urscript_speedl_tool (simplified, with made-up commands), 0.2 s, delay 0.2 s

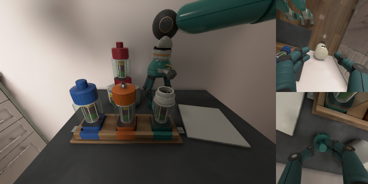R 75 204 317, 0 100 0, -95 0 -31, 14, tips 0 -16 145, 12 15 146, -12 16 146. L -344 29 57, -1 100 -8, -97 -3 -24, 65, tips 0 41 145, 12 -40 147, -12 -40 147. Base. Head -22 30. Camera 259, 0 50 87, 100 0 0

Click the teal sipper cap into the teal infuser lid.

right: speedl(in_tool([0.000, 0.000, 0.003, 0.00, 0.00, 0.00]), a=5)
right: rq_move(228)
right: set_thumb([0.000, -0.040, 0.015])
right: set_index([0.000, 0.035, 0.010])
right: set_middle([0.000, 0.035, 0.010])
left: speedl(in_tool([0.000, 0.000, 0.000, 0.00, 0.00, 0.00]), a=5)
left: rq_move(122)
left: set_thumb([0.000, 0.000, 0.000])
left: set_index([0.000, 0.000, 0.000])
left: set_middle([0.000, 0.000, 0.000])
set_base([0.000, 0.000, 0.00])
set_head([0.00, 0.00])
